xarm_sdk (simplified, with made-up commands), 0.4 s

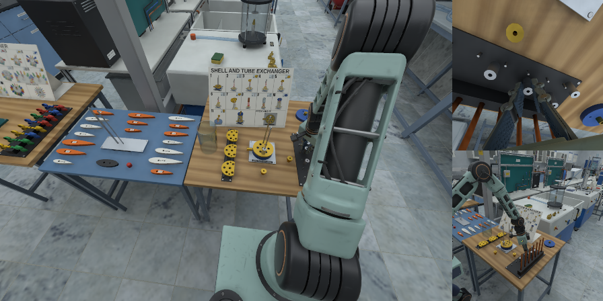R 526 -183 42, 19 -22 -96, 76 65 0, 17. Base. Camera -8 144 705, 58 7 -81, 12 -99 0
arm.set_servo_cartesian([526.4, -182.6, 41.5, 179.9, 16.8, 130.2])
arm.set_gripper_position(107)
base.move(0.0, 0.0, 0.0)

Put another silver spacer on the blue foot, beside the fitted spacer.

arm.set_servo_cartesian([526.6, -178.6, 70.6, 179.9, 16.8, 128.7])
arm.set_gripper_position(50)
